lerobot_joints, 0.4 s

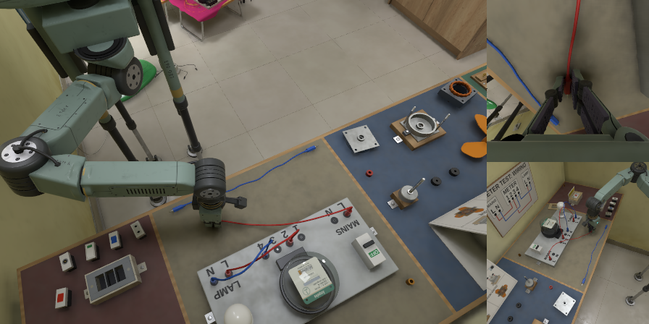R joints 37 104 -95 114 -79 85 7, 645 135 19, -2 -8 -100, 93 -37 1, 13. Torso joints 617. Base. Camera 958 147 836, -49 13 -86, 33 94 -4
{"j1.pos": 36.5, "j2.pos": 103.7, "j3.pos": -94.8, "j4.pos": 113.5, "j5.pos": -79.0, "j6.pos": 85.2, "j7.pos": 7.0, "grip.pos": 11, "t1.pos": 617.3, "forward.pos": 0.0, "left.pos": 0.0, "turn_left.pos": 0.0}

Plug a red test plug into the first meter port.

{"j1.pos": 37.1, "j2.pos": 104.0, "j3.pos": -93.9, "j4.pos": 114.0, "j5.pos": -78.8, "j6.pos": 84.8, "j7.pos": 7.6, "grip.pos": 0, "t1.pos": 617.3, "forward.pos": 0.0, "left.pos": 0.1, "turn_left.pos": 0.0}
